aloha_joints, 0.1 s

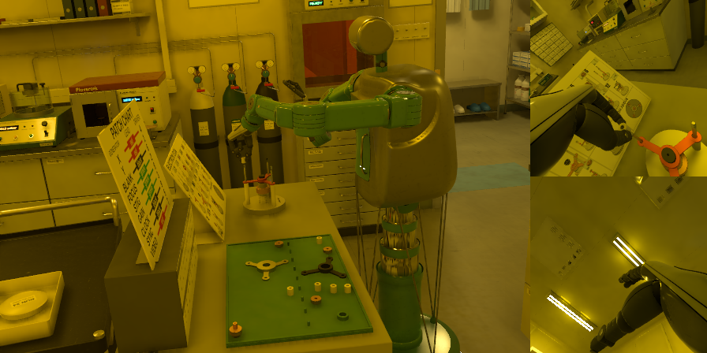R joints 41 70 -82 139 -105 -93 111, 377 -251 347, 93 0 36, -36 0 93, 96, tips 15 -12 123, 21 106 124, 4 106 125. L joints 99 21 -91 91 72 -58 48, 545 -14 193, -6 -11 -99, -87 50 0, 3, tips 15 -32 124, 16 -57 126, 7 -44 63. Torso joints 329. Base. Camera 541 1762 702, -4 -95 -31, -99 6 -8
[1.736, 0.371, -1.595, 1.588, 1.249, -1.012, 0.845, 0.04, 0.015, -0.032, 0.124, 0.016, -0.057, 0.126, 0.007, -0.044, 0.063, 0.720, 1.225, -1.423, 2.424, -1.839, -1.622, 1.946, 1.00, 0.015, -0.012, 0.123, 0.021, 0.106, 0.124, 0.004, 0.106, 0.125, 0.329, 0.000, 0.000, 0.000]

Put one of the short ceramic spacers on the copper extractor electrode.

[1.722, 0.372, -1.600, 1.591, 1.233, -1.002, 0.850, 0.00, 0.016, -0.044, 0.121, 0.018, -0.045, 0.121, 0.007, -0.044, 0.063, 0.720, 1.225, -1.423, 2.424, -1.839, -1.622, 1.945, 1.00, 0.015, -0.012, 0.123, 0.021, 0.106, 0.124, 0.004, 0.106, 0.125, 0.329, 0.000, 0.000, 0.000]
